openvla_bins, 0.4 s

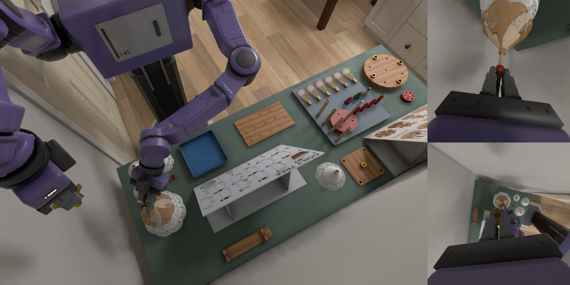R -244 91 395, -7 52 85, -77 -57 28, 10. L -203 189 713, -23 88 41, 92 33 -19, 16. Camera 973, -6 -39 -92

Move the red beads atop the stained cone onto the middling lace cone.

128 128 128 128 128 128 0 123 96 69 128 129 131 1
